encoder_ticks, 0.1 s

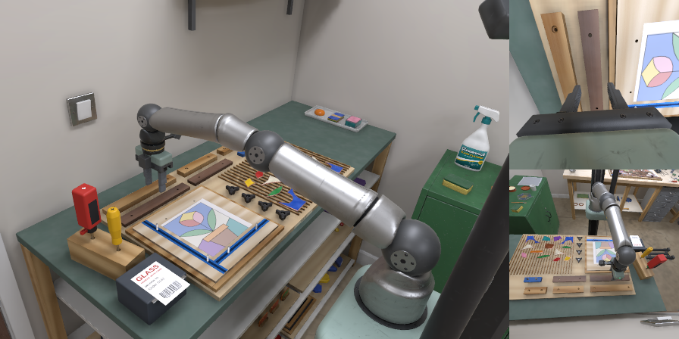R joints -2 70 11 29 -11 82 97, 768 60 95, 0 0 -100, -100 -1 0, 50. Torso joints 588. Base. Camera -19 711 762, 47 -72 -51, -80 -59 8
2025,2845,2177,2376,1925,2978,3148,50,588,0,0,2048

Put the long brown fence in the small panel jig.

2025,2846,2177,2378,1925,2976,3147,50,588,0,0,2048
